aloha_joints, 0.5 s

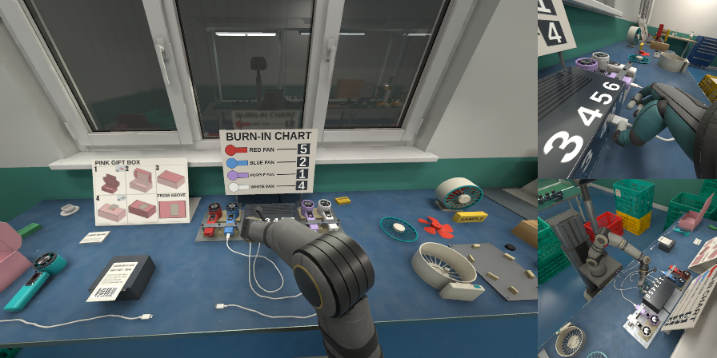R joints -28 22 0 107 121 -64 -12, 514 69 64, 57 -7 -82, -8 -100 3, 15, tips 14 20 91, 14 59 91, 6 36 62. Torso joints 363. Base. Camera 30 155 617, 85 -4 -53, -4 -100 0
[-0.496, 0.380, 0.002, 1.864, 2.114, -1.126, -0.212, 0.18, 0.014, 0.020, 0.091, 0.014, 0.059, 0.091, 0.006, 0.036, 0.062, 0.363, 0.000, 0.000, 0.000]

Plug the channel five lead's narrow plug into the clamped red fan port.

[-0.510, 0.252, 0.022, 1.941, 2.144, -1.179, -0.244, 0.18, 0.014, 0.020, 0.091, 0.014, 0.060, 0.092, 0.006, 0.036, 0.062, 0.363, 0.000, 0.000, 0.000]
